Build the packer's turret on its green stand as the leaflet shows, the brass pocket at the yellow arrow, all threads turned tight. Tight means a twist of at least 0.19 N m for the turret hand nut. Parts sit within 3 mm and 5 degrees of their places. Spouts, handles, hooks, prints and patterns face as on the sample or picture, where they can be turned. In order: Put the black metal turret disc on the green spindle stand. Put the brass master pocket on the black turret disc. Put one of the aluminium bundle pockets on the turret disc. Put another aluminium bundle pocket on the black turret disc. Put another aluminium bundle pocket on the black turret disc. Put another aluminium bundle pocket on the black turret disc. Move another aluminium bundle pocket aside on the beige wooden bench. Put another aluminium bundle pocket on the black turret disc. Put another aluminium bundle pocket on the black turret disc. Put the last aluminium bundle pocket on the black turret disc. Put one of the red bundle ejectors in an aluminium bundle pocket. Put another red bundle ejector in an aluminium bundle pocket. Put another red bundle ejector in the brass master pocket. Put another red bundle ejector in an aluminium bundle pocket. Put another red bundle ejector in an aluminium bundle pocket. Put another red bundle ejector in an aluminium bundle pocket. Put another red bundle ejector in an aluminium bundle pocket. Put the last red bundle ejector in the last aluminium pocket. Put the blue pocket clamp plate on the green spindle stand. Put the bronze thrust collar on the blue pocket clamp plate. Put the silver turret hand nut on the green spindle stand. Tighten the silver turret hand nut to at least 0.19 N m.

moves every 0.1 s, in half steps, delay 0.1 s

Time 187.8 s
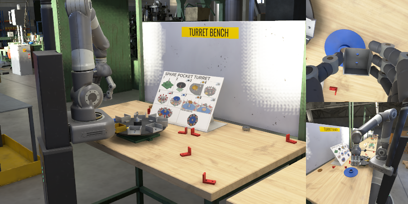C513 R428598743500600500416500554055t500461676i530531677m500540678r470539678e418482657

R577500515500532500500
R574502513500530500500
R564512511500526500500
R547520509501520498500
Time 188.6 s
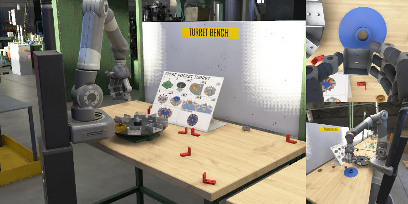C513 R452603748499600500438500578055t500461676i530531677m500540678r470539678e434484665

hold
hold
B499500499
B495500493
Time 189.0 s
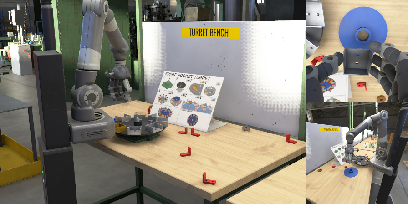C513 R452603748500600500438500578055t500461676i530531677m500540678r470539678e434484665

B487500482
B478501469
R501498498 B470501457
R501498498500502500500 B463502448
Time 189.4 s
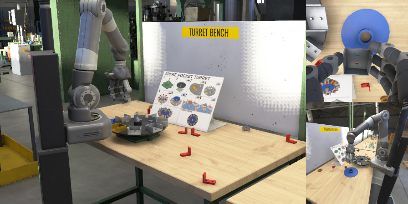C513 R452603744500600500442500582055t500461676i530531677m500540678r470539678e430484661

R500500500 B457502439
B453503433
B449503428
B447504425
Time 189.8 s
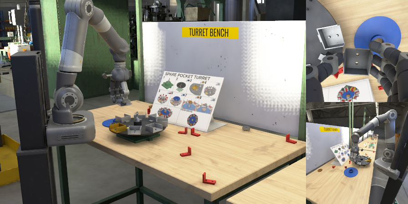C513 R452603728500600500459500591055t500461676i530531677m500540678r470539678e416484652

B446504424
R501498498 B448504427
B450503431
R500500500 B454503436
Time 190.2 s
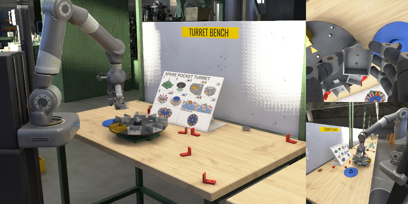C513 R448603709500600500481500598055t500461676i530531677m500540678r470539678e395484643

B458503441
B465502450
R502500501 B472502462
B480501473
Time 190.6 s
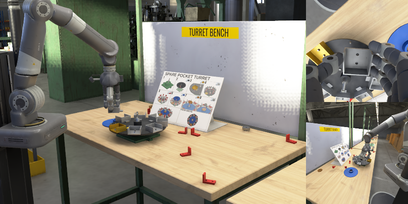C513 R441603695500600500499500600055t500461676i530531677m500540678r470539678e377484640

B489501485
R499500502
hold
hold
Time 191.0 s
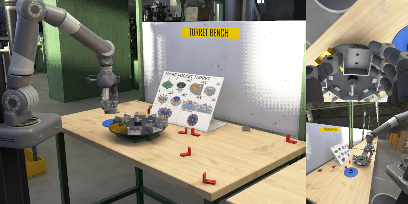C513 R439603692500600500504500600055t500461676i530531677m500540678r470539678e371484640

hold
R507508495501502498500 B500500500
R513518491502502496500
R509528491
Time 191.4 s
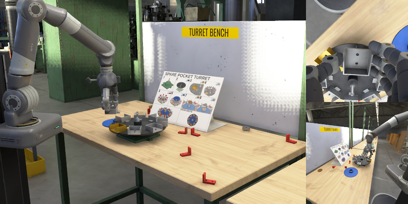C513 R439604692500600500505500600055t500461676i530531677m500540678r470539678e372484640

R502534496501502498500
R500538500
R499538502
R500528500
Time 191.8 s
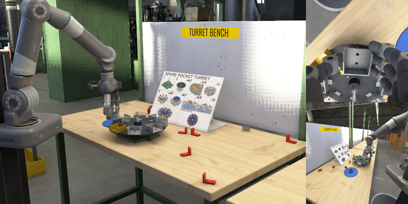C513 R441611691501600501506499600055t500461676i530531677m500540678r470539678e377485639

R501516498
R500506500
hold
hold
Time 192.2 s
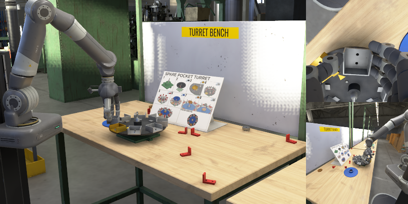C513 R441616691501600501506499600055t500461676i530531677m500540678r470539678e381486639

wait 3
R500502500
R500506500
R500510500
R500510500
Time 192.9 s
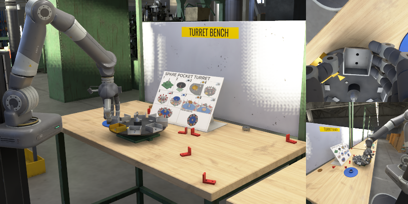C513 R441616691501600501506499600055t500461676i530531677m500540678r470539678e381486639

R498510499
R498510499
R500510500
R500508500
